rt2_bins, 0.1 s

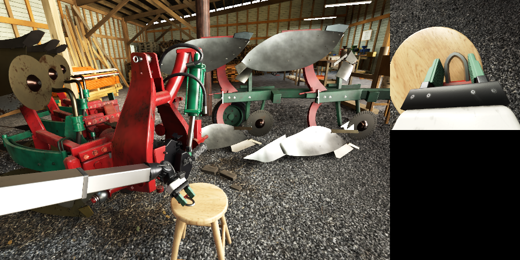R 611 732 502, 70 -36 -61, -46 -89 0, 52. Camera 807 -17 1122, -18 92 -34, 98 17 -5

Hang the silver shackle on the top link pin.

0 128 128 135 128 128 128 142
